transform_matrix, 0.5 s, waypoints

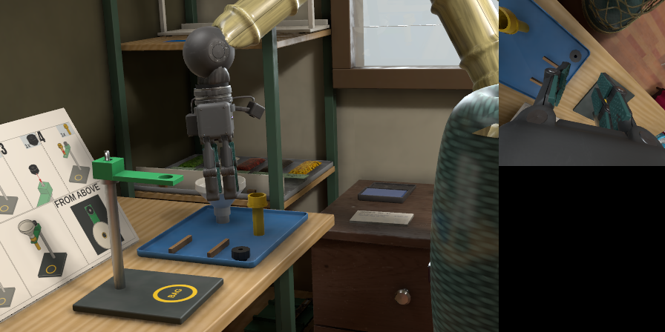R 563 10 146, -7 5 -100, -41 91 7, 50. Camera -51 1120 487, 44 -87 -24, -90 -44 -5
matrix: -0.910 -0.409 -0.069 0.563 -0.413 0.909 0.050 0.010 0.043 0.074 -0.996 0.146; gripper: 0.050

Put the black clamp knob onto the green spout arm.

matrix: -0.758 -0.652 0.004 0.547 -0.652 0.758 0.000 -0.015 -0.003 -0.003 -1.000 0.074
